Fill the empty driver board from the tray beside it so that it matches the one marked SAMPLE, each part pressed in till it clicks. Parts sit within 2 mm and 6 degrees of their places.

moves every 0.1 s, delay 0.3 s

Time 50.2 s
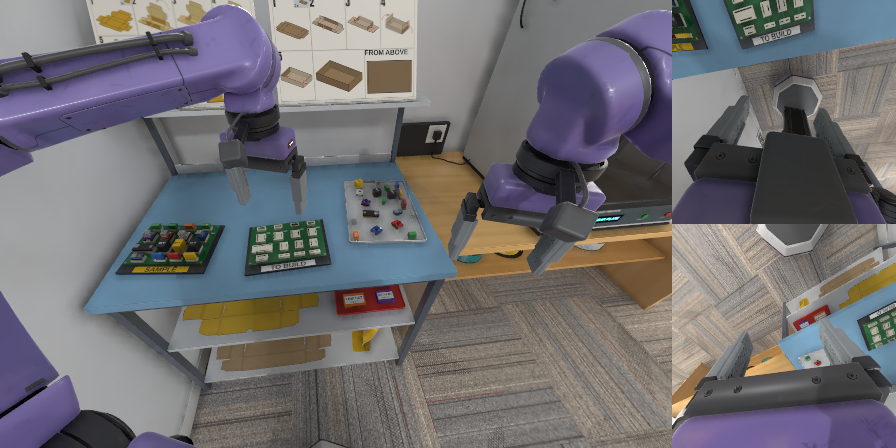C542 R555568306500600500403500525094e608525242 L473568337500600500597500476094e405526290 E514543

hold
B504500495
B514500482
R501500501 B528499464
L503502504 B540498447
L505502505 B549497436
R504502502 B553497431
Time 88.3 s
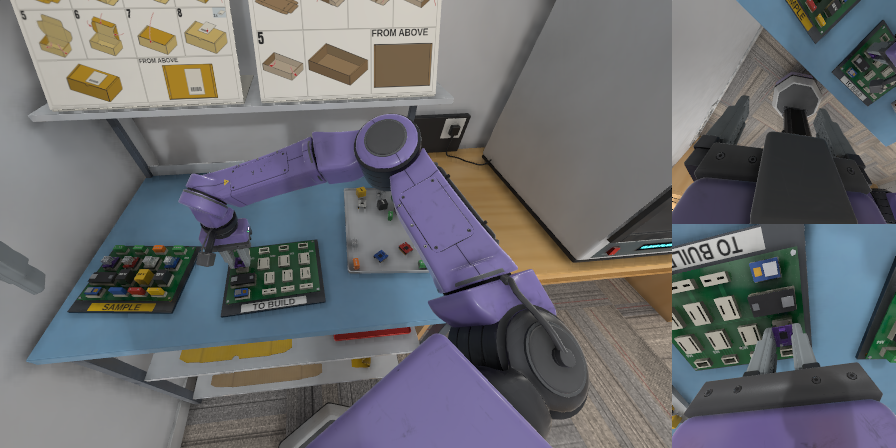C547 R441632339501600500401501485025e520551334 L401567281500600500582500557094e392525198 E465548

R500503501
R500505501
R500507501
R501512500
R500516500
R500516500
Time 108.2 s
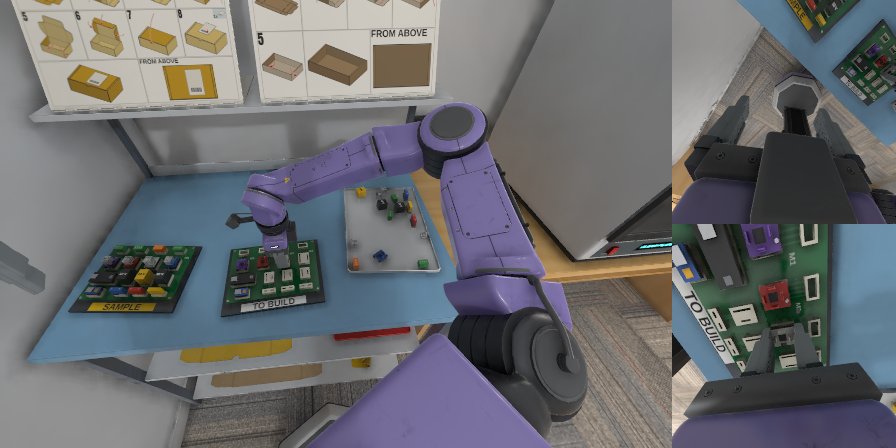C547 R466635344500600501486499599030e544550339 L400566281500600500582500557094e391525199 E465548

hold
hold
hold
hold
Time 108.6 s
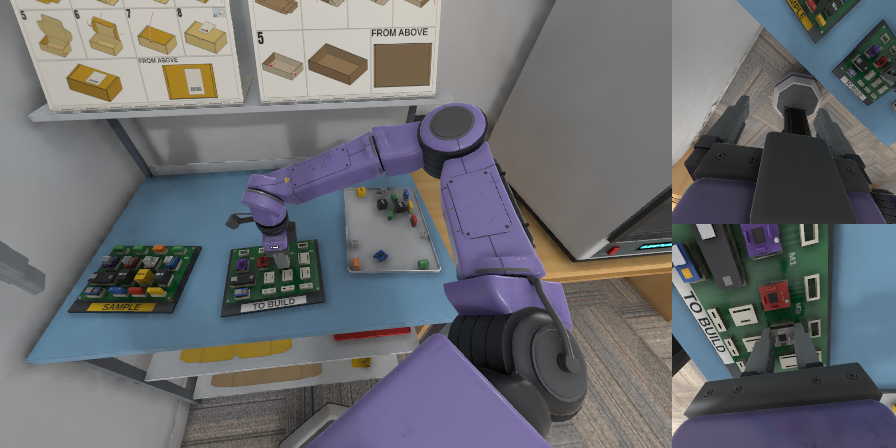C547 R467635343500600500486500599030e544549339 L401566281500600500582500557094e392525198 E465548

R500499500500500500510
R500499500500500500509
R500499500
R500493500
R502487500500499500500
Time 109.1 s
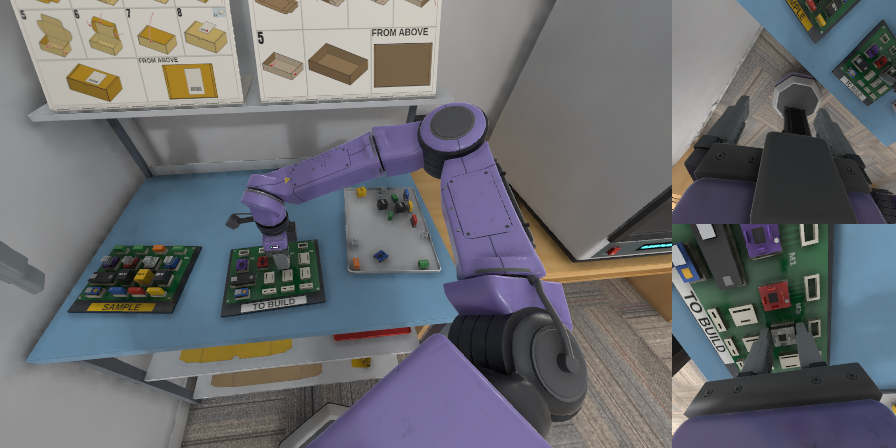C547 R466635343500600500486500599040e544549339 L401566281500600500582500557094e392525198 E465548

R513483501500497500500
R527484501500494500500
R542489503500491500500
R553494504500489500500
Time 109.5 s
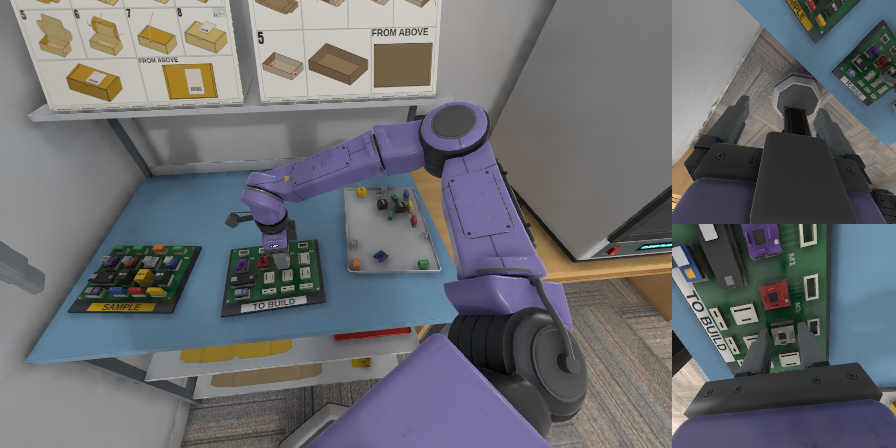C547 R467633343500600500485500599039e546548338 L401566281500600500582500557094e392525198 E465548

R559498504500488500500
R561500504500488499500
R561500504500488499500
R561500504499488499500
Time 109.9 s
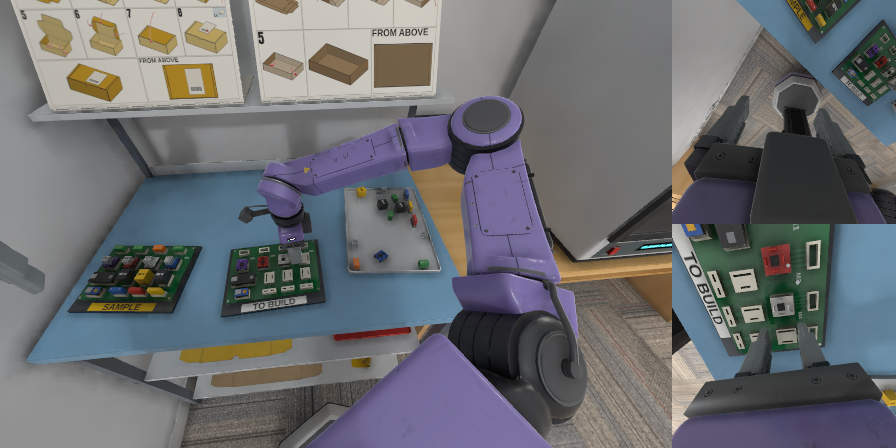C547 R480629344500600500476499597039e561547336 L401566281500600500582500557094e392525198 E465548

R562500504499488499500
R562501504500488499500
R562501503500488499500
R560502503500488499500
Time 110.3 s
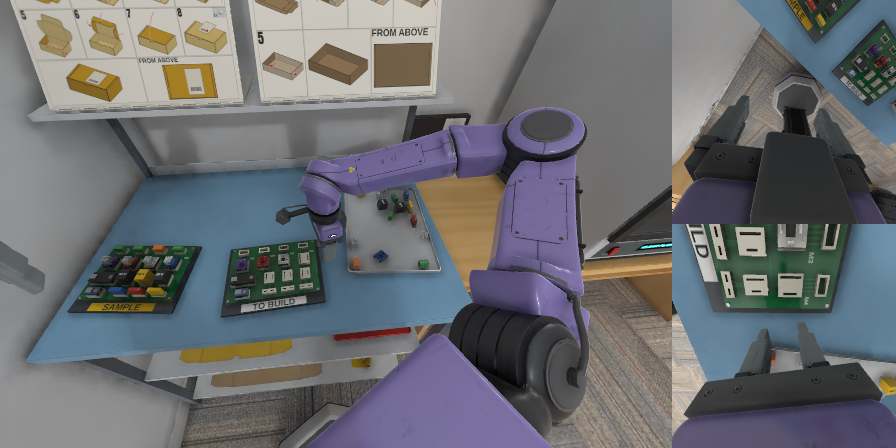C547 R499629345499600500463499593039e581551330 L401566281500600500582500557094e392525198 E465548

R554503502500487499500
R547505501499488499500e533572466
R535506501499488499500
R524506501500489498500
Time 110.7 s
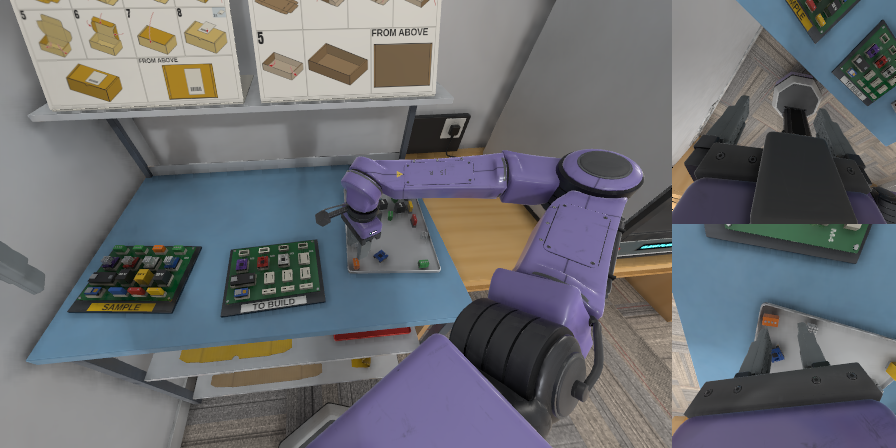C547 R519629347499600501451499587039e601569319 L401566281500600500582500557094e392525198 E465548

R514504501500492498500
hold
hold
hold
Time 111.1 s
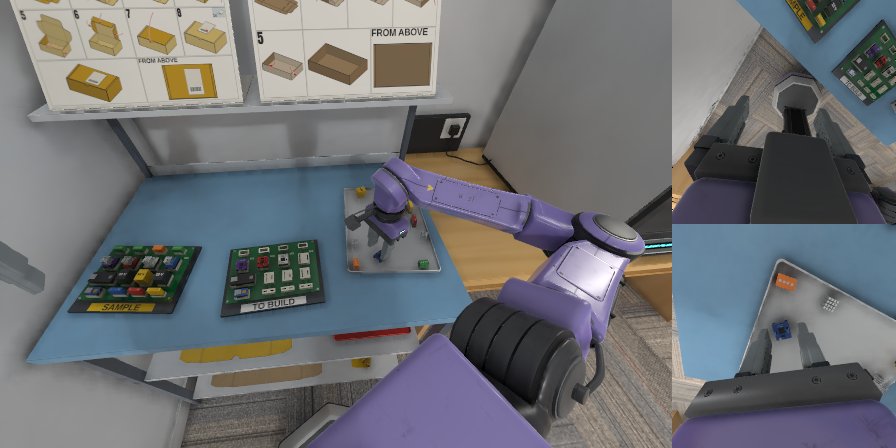C547 R529630347499600500440499580039e606583311 L401566281500600500582500557094e392525198 E465548

hold
hold
hold
R500506500
R500512500501499500500
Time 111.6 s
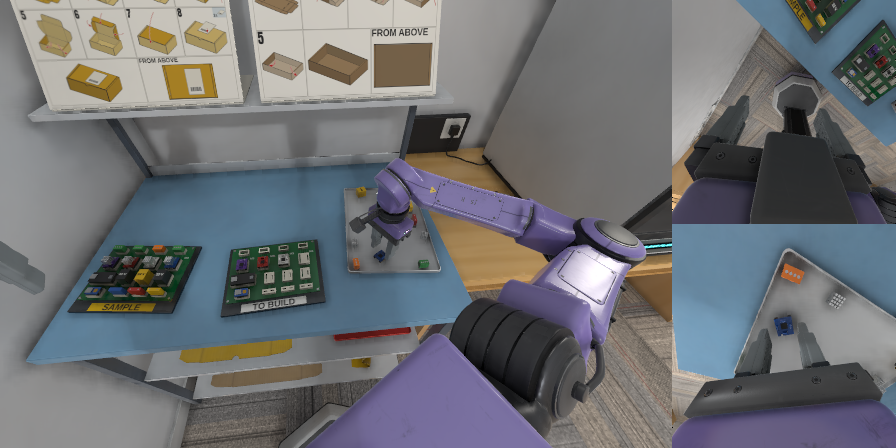C547 R530631347500600500438500578039e606583311 L401566281500600500582500557094e392525198 E465548

R500517500
R500517500
R500514500500500500500
R500510501
R500506500
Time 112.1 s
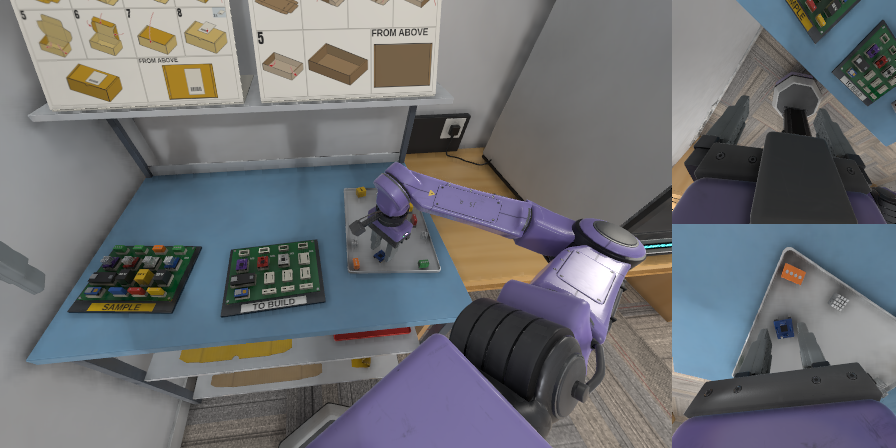C547 R530634347500600500437500578039e606584311 L401566281500600500582500557094e392525198 E465548

hold
hold
R500500500500500500462
hold
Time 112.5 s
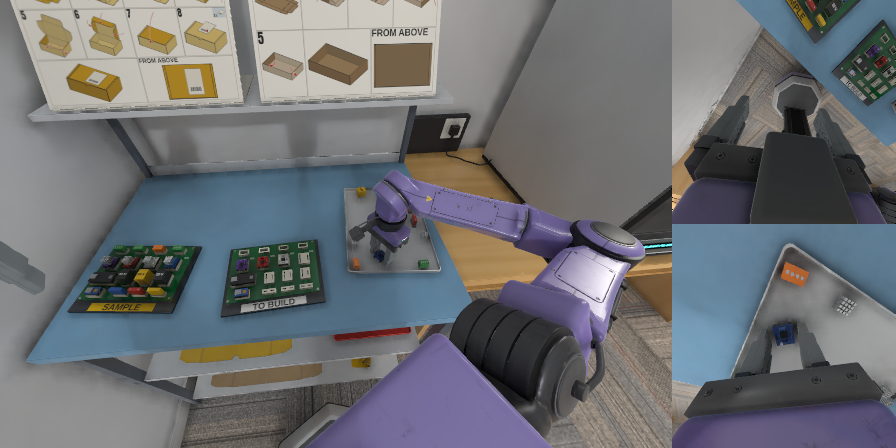C547 R530638347500600500438500578039e606584311 L401566281500600500582500557094e392525198 E465548

hold
hold
R500499500
R499493500500497500500
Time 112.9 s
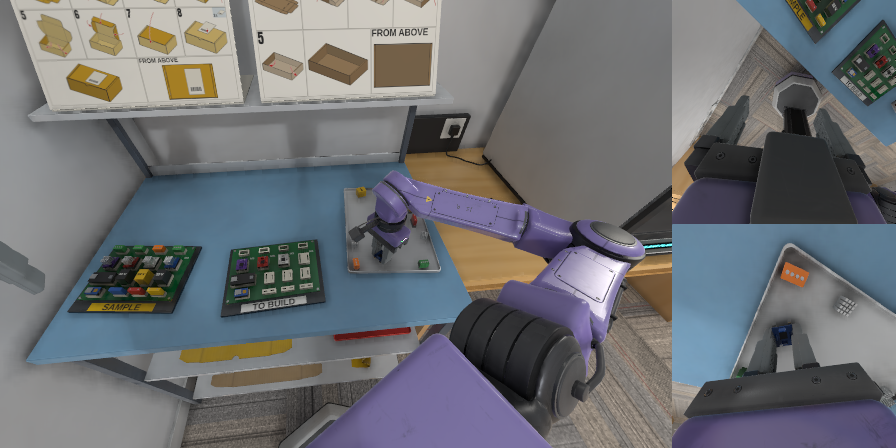C547 R530638347500600500438500578025e606584311 L401566281500600500582500557094e392525198 E465548

R497485500500492500500
R489476499500486500500
R478471498500480500500
R466474498500477500500
R457481498500475500500
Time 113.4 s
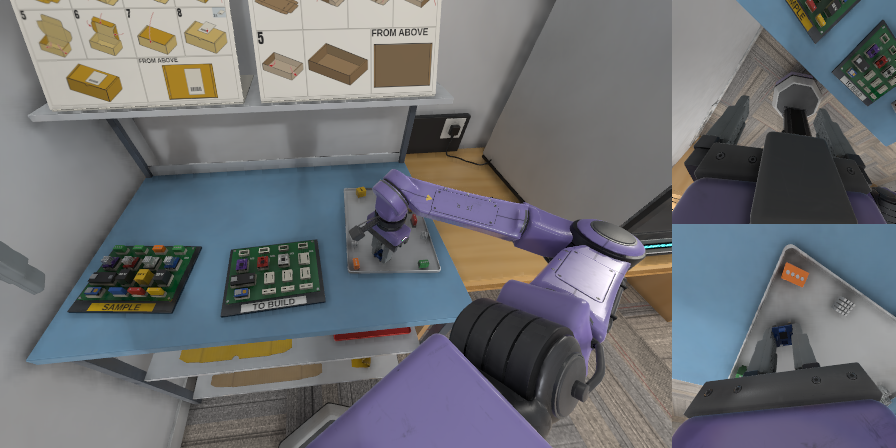C547 R530635347500600500434500575025e606582312 L401566281500600500582500557094e392525198 E465548

R451489498500475500500
R449495497500474501500
R447498497499474501500
R447500497499474501500
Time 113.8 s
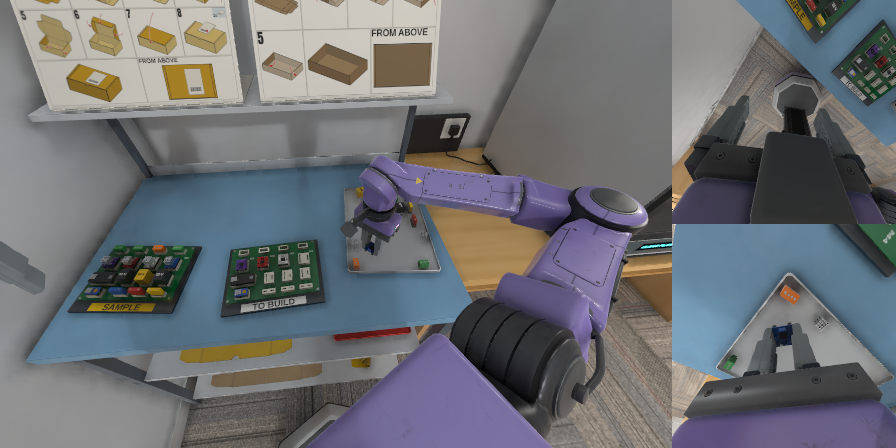C547 R520628347501600501418501557025e597563322 L401566281500600500582500557094e392525198 E465548

R447501497499474501500
R447501496500474501500
R447503496500474502500
R448505496500475502500
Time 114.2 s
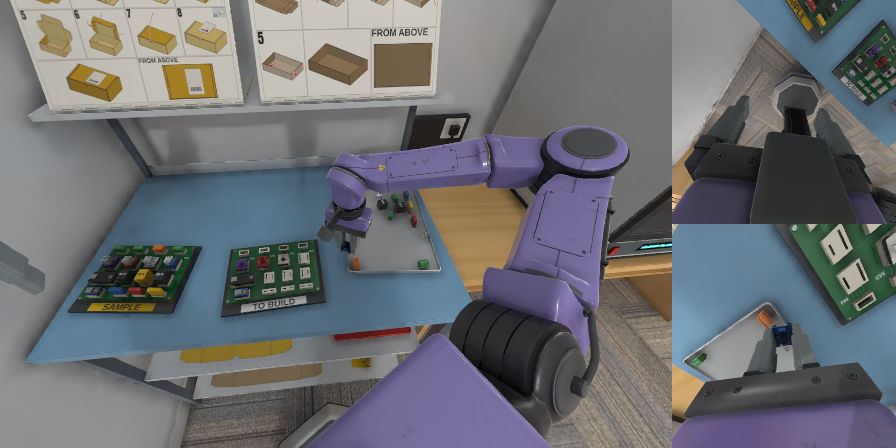C547 R503627346502600500405501531025e580549330 L401566281500600500582500557094e392525198 E465548

R455510497500475501500
R464515497500477501500
R477515498500483501500
R488511499
